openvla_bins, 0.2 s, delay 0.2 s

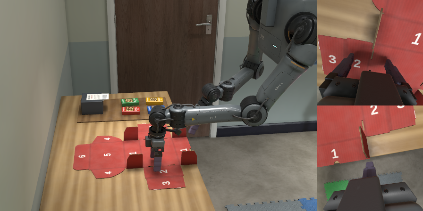R 157 121 1904, -38 86 35, -13 -42 90, 0. L -13 231 1674, -6 91 42, -14 -42 90, 94. Base. Camera 948, 1 -91 -42

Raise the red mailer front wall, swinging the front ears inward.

125 128 127 128 128 128 0 131 137 133 128 130 129 255 128 128 128
